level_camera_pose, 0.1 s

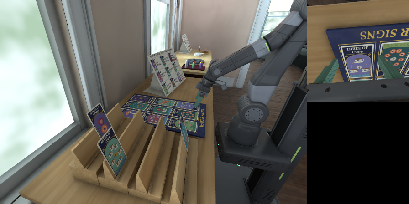R 258 416 771, -29 95 10, -31 0 -95, 87. Base. Camera 467, 0 48 88, 100 0 0
R564604443471595510469500405087 B500500500

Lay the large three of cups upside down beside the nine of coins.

R563599443471595510469500405110
